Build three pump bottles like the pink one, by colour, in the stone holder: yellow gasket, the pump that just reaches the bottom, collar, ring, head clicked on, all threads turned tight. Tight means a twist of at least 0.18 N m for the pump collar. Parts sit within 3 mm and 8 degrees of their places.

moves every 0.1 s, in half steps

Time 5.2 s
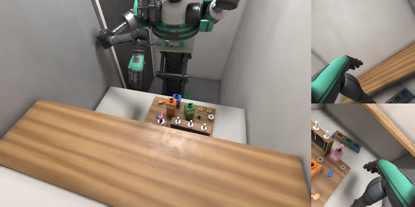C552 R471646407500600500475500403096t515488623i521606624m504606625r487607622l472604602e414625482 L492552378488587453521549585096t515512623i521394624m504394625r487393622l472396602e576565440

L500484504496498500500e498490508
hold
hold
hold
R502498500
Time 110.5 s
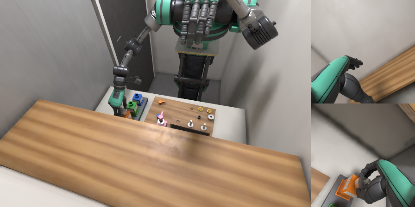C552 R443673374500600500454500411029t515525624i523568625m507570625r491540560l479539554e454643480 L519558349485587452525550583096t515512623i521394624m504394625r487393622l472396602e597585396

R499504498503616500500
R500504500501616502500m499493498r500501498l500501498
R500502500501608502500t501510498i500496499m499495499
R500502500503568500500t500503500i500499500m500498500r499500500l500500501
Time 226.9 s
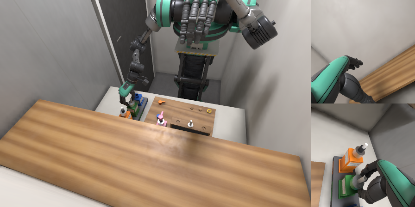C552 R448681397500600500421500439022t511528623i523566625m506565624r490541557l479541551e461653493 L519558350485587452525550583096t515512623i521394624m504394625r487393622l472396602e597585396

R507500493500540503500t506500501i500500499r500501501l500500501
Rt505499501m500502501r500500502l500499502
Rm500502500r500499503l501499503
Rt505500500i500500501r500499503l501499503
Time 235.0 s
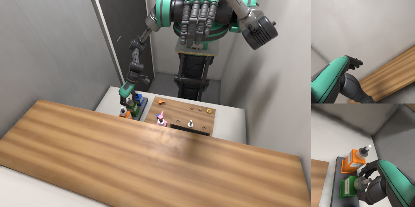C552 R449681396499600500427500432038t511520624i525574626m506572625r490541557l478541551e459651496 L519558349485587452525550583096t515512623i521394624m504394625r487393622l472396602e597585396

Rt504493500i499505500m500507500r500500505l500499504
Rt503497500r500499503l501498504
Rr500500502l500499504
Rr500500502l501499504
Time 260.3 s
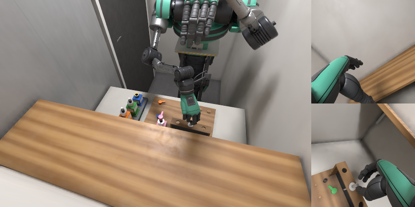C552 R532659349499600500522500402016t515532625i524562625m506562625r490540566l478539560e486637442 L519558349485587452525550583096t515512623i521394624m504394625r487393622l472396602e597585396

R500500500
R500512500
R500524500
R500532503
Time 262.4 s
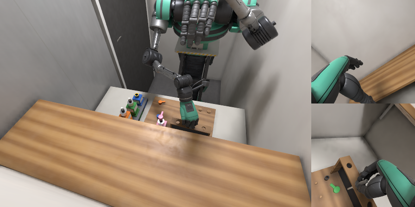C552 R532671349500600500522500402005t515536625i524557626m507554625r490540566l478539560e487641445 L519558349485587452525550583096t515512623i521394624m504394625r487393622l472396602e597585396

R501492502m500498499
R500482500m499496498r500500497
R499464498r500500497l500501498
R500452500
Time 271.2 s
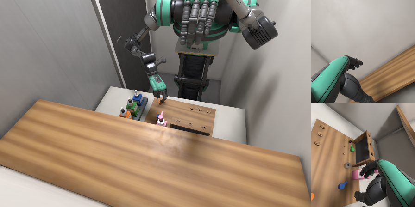C552 R495670392480596483565500424043t515518624i524576625m507576625r490540566l479539559e454646490 L519558349486587452525550583096t515512623i521394624m504394625r487393622l472396602e597585396

R570562457485468513500
R562580463485466513500
R556586465484468512500
R551586469483470510500
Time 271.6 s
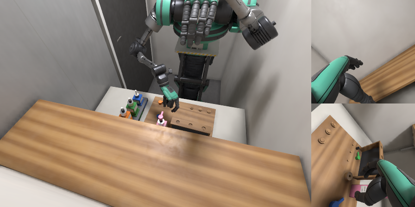C552 R508684382476592468581501441044t515518624i524576625m507576625r490540566l479539559e461651484 L519558349486587452525550583096t515512623i521394624m504394625r487393622l472396602e597585396

R545582470484474509500
R529570475489482505500
R512552479494490502500
R502530489
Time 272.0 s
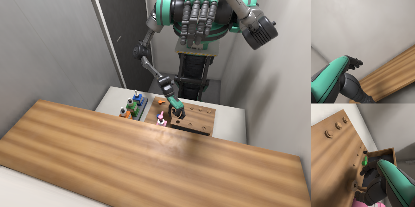C552 R515698377477588458588501453044t515518624i524576625m507576625r490540566l479539559e466654481 L519558349485587452525550583096t515512623i521394624m504394625r487393622l472396602e597585396

R499510496498498501500
hold
hold
R495510496
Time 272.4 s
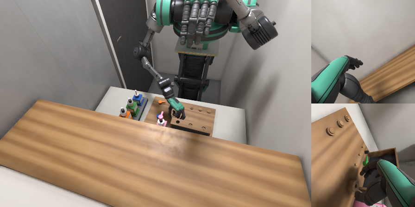C552 R515700376477587457589501454044t515518624i524576625m507576625r490540566l479539559e466654480 L519558349485587452525550583096t515512623i521394624m504394625r487393622l472396602e597585396

R493520493
R492526489
R494524487
R494524487
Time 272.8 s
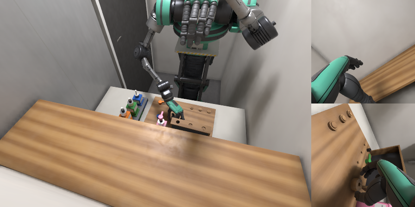C552 R514704374477587457589501454044t515518624i524576625m507576625r490540566l479539559e467654479 L519558349485587452525550583096t515512623i521394624m504394625r487393622l472396602e597585396

R495522489
R496518491
R498512494
R498506497
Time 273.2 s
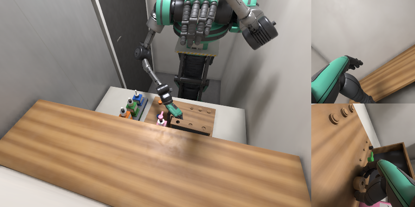C552 R512708372477587457589501454044t515518624i524576625m507576625r490540566l479539559e469655478 L519558349485587452525550583096t515512623i521394624m504394625r487393622l472396602e597585396

hold
hold
Rt500504500i500498500m500498500
Rt500506500i500495500m500496500
Rm500496500
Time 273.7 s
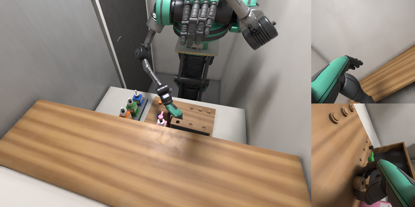C552 R512709372477587457589501454037t515522624i524574625m506574625r490540566l479539559e469655478 L519558349485587452525550583096t515512623i521394624m504394625r487393622l472396602e597585396

Rt500504500i500495500m500496500
Rt500504500i500495500m500496500
Rm500496500
Rt500499500i500501500m500496500
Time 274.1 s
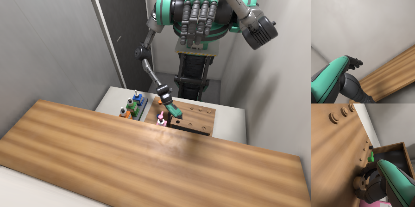C552 R512708372477587457589501454032t515524625i524571626m506570625r490540566l479539559e469655478 L519558349485587452525550583096t515512623i521394624m504394625r487393622l472396602e597585396

Rt500503500i500499500m500499500
Rt501508498i500497499m500499499r500500498l500500499
Rt501510498i500496499r500500497l500500497
R501500502t500506498
R502494503t500505499m500496499r500500497
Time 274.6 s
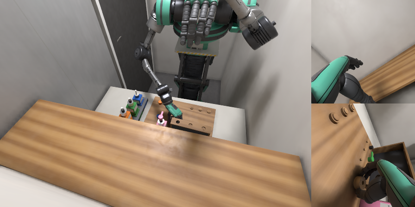C552 R512708372477587457589501454031t515525624i524571625m507571625r490540563l478539557e469655478 L519558349485587452525550583096t515512623i521394624m504394625r487393622l472396602e597585396

R505486507r500500497l501501498
R505476511t501506499l501501498
R509468516m500498500r500501497l500501498
R509466516
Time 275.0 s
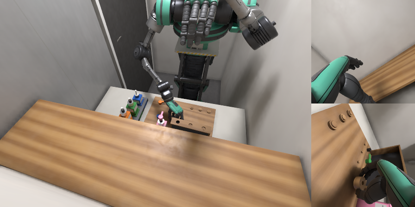C552 R514703374477587457589501454031t515524624i524570625m507570625r490541560l479541554e467654479 L519558349485587452525550583096t515512623i521394624m504394625r487393622l472396602e597585396

R509468516
R505478511
hold
hold
hold
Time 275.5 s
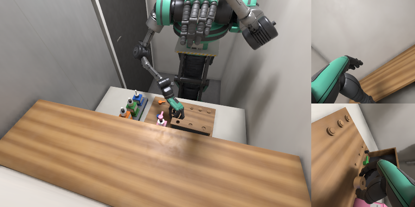C552 R515700376477587457589501454031t515524624i524570625m507570625r490541559l478541554e466654481 L519558349485587452525550583096t515512623i521394624m504394625r487393622l472396602e597585396

R485482510500496500500
R466462524500492500500
R443452540499486498500
R427452552499482498500t501508499i499496500m500496499r499501499l500500499
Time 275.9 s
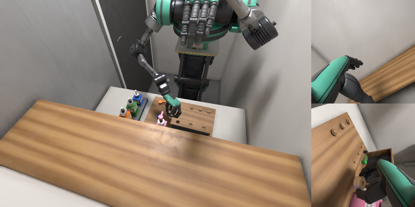C552 R509694380480587456591500459031t515524624i524570625m507570625r490541559l478541554e459649485 L519558349485587452525550583096t515512623i521394624m504394625r487393622l472396602e597585396

R417452559500478500500i499495500r500501498l500501498e430438560
R415450560502478499500t501509498i499495499
R415452560502478499500r500501498l500501498
R412452560500478500500
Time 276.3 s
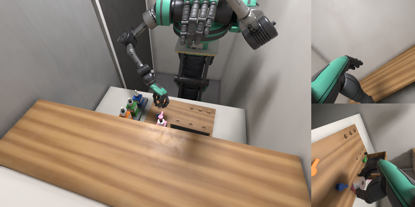C552 R492684393487587453596500473030t515525624i524570625m507570625r490542557l478542552e445635497 L519558349485587452525550583096t515512623i521394624m504394625r487393622l472396602e597585396

R412450560500478500500
R412450560502478499500
R414450561502478499500
R415452560502478499500
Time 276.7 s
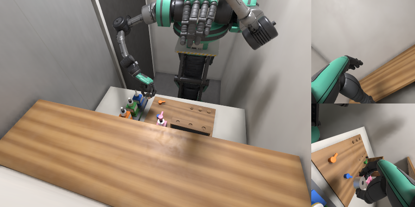C552 R476675403494587452599500486030t515525624i524570625m507570625r490543557l478542551e437617509 L519558349485587452525550583096t515512623i521394624m504394625r487393622l472396602e597585396

R417454556500480500500
R422460553499480498500
R437476542499484498500
R454492528500488500500
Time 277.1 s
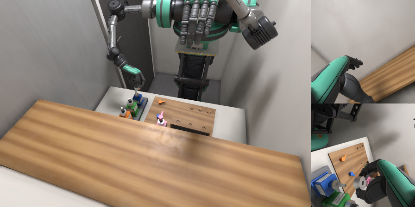C552 R459665416502587450600499502030t515525624i524570625m507570625r490543557l478542551e435595514 L519558349485587452525550583096t515512623i521394624m504394625r487393622l472396602e597585396

R474502516
Rt501506499i500496499m500497499
Rr500500501l501499501
hold
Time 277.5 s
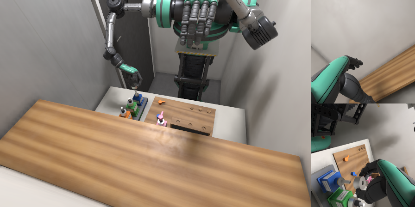C552 R456666417503587451600499505030t515525624i524570625m507570625r490543557l478542551e435593514 L519558349485587452525550583096t515512623i521394624m504394625r487393622l472396602e597585396

hold
hold
R500512500503500500500
R500524500504500502500
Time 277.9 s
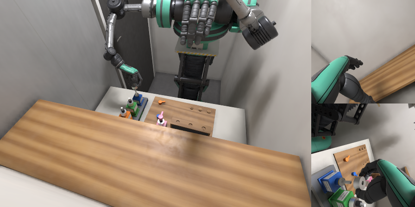C552 R456668418503588452600499505030t516525624i524570625m507569625r490542558l479541552e435594514 L519558349485587452525550583096t515512623i521394624m504394625r487393622l472396602e597585396

R500528500504500502500
R500522500
R500518500
R500514500
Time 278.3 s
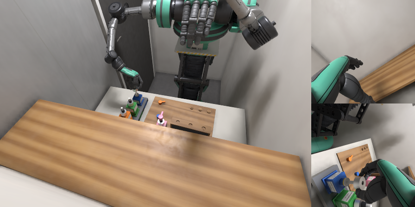C552 R456672418502588453600500505030t516525624i524570625m507569625r490542558l478541552e435601514 L519558349485587452525550583096t515512623i521394624m504394625r487393622l472396602e597585396

R502514499
R502514499
hold
hold
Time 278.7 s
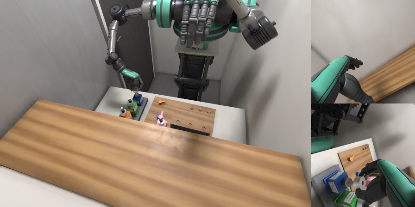C552 R456675417502588453600500505030t516525624i524570625m507569625r490542558l479541552e435604514 L519558349485587452525550583096t515512623i521394624m504394625r487393622l472396602e597585396

hold
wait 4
R500512503t501509498i499495499m499496498
R500524503t501510498m499495498r500500499
R501532502l500501499
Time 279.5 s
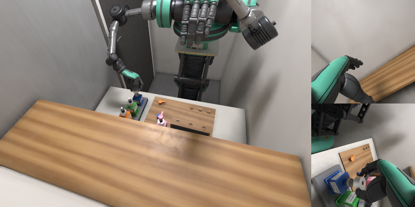C552 R456677418502588453600500505030t516525624i524570625m506569624r490542557l479541552e436605514 L519558349485587452525550583096t515512623i521394624m504394625r487393622l472396602e597585396

R500532500m500496499
R500528500t501510498r500501499
R500522500
R500518500
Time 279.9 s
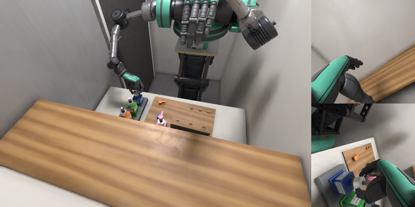C552 R456683418502588453600500505030t516525624i524570625m506569625r490543556l478542551e436611513 L519558349485587452525550583096t515512623i521394624m504394625r487393622l472396602e597585396

R500514500t500508498i499496499m500497499
R501508502t500503500i500499500m500499500
Rt500499500i500501500m500501500
Rt500499500i500501500m500501500
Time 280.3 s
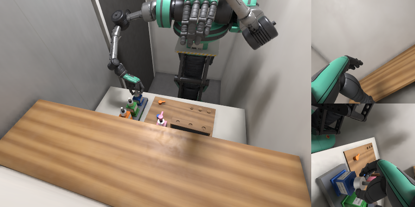C552 R456684418502588453600500505031t515524624i524571625m506570625r490543556l478542551e437612513 L519558349485587452525550583096t515512623i521394624m504394625r487393622l472396602e597585396

R500502500t501498500i500502500m500502500
Rt501498500i500503500m500503500
Rt500494500i500506500m500506500r500499501l500499501
Rt500493500m500506500r500500503l500500503
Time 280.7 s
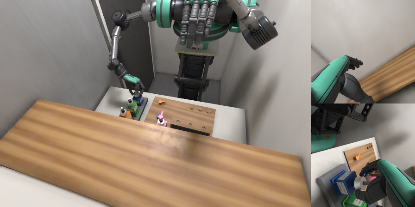C552 R456685418502588453600500505038t516521624i524574625m506573625r490543556l478542551e437613513 L519558349485587452525550583096t515512623i521394624m504394625r487393622l472396602e597585396

Rr500498506l500499504
Rt500497500r500499503l501497504
Ri500501500m500501500r500497504l501498504
Rr500499505
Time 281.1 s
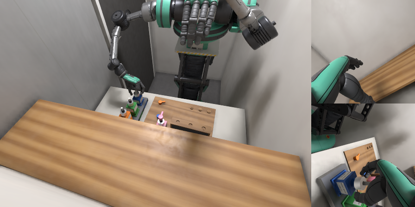C552 R456685418502588453600500505047t515516624i524578625m506578625r490541561l479539556e437613513 L519558349485587452525550583096t515512623i521394624m504394625r487393622l472396602e597585396

R500498500502500499500t500501500l500500503
R502498499513500501500i500499500m500499500r500500502
R502498496526500501500r500500501
R500496493533500501500
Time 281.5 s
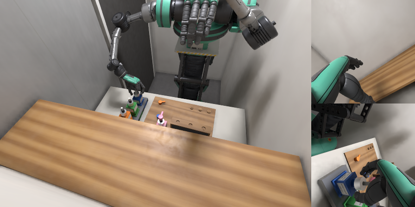C552 R456685418502591458600500505046t515516624i524578625m506578625r490540566l478539559e437616511 L519558349485587452525550583096t515512623i521394624m504394625r487393622l472396602e597585396

R500496493536500502500
R501496494536500502500
R503496493536500502500
R503498493534500503500
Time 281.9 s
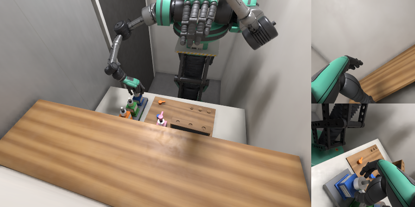C552 R456684417501599485600500505046t515516624i524577625m506577625r490540566l478539559e439624501 L519558349485587452525550583096t515512623i521394624m504394625r487393622l472396602e597585396

R501498494532500504500
R500498497521500502500
hold
hold
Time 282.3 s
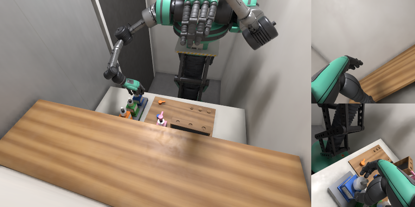C552 R456684417500600501600500505046t515516624i524577625m506577625r490540566l478539559e441628493 L519558349485587452525550583096t515512623i521394624m504394625r487393622l472396602e597585396

Rt500503500i500497500m500498500
Rt500505500i500495500m500496500
Rm500496500
Rt499504500i500495500m500496500
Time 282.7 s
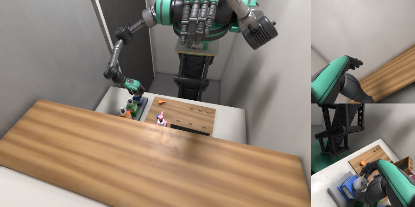C552 R456684417500600500600500504038t516520624i524573625m506574625r490540566l478539559e441628493 L519558349485587452525550583096t515512623i521394624m504394625r487393622l472396602e597585396

Rt499504500i500495500m500496500
Rt500504500m500496500
Rt500504500i500495500m500496500
Rt500499500i500501500m500496500
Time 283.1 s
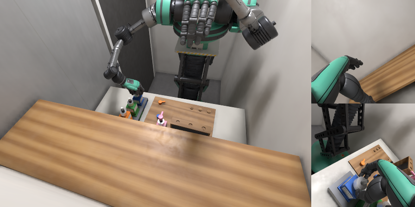C552 R456684417500600500600500504031t515523625i524569626m506569625r490540566l478539559e441628493 L519558349485587452525550583096t515512623i521394624m504394625r487393622l472396602e597585396

Rt500502500i500499500m501500500
Rt501508498i499497499m500499499r500500499
Rt501514497i499494499m500497499r500500497l501500497
Rt501511498
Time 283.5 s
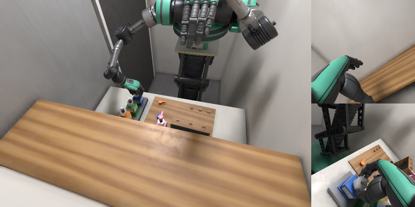C552 R456684417500600500600500504029t515525624i524569625m506569625r490540564l479539558e441628493 L519558349485587452525550583096t515512623i521394624m504394625r487393622l472396602e597585396

Rm500495499r500500497
Rr500500497l501501498
Rt501510498l501501498
Rr500500497l500500498
Rt501511498r500500497l500500498
hold
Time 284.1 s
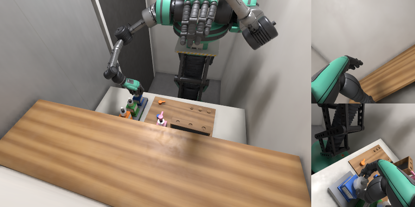C552 R456684417500600500600500504029t515525624i524569626m506569625r491540560l479540554e441628493 L519558349485587452525550583096t515512623i521394624m504394625r487393622l472396602e597585396

Rr499501497l500501498e507516500
Re519536499
Re528550498
Rt501511497i499494498m500495498r500501499l500501499e533554494
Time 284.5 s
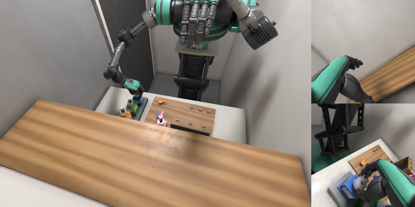C552 R456684417500600500600500504029t515525625i524569626m506569625r490541557l479541552e444633493 L519558349485587452525550583096t515512623i521394624m504394625r487393622l472396602e597585396

Re537554491
Rt501513497i499493498m500494498r500502499e542552487
R500498500t501514497e544550483
Re543546482
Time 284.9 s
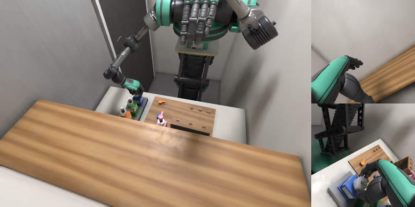C552 R456684417500600500600500504029t515525624i524568625m506568625r490542556l478542551e453644491 L519558349485587452525550583096t515512623i521394624m504394625r487393622l472396602e597585396

R500500500
hold
hold
R502502499t501512497
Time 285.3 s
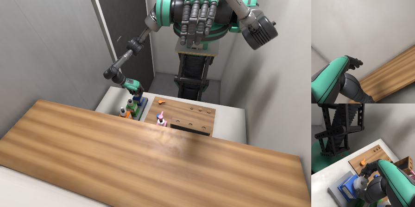C552 R456684417500600500600500505028t515525624i524568625m506568625r490543556l478542551e456648490 L519558349485587452525550583096t515512623i521394624m504394625r487393622l472396602e597585396

R502504499500508500500t500505499i500497499m500498499e493494510
R502504499500542500500t500501500i500499500m500499500e479484547
R501504502501580502500t500501500
R501504502500602500500i499500500m500500501r500498510l501497508
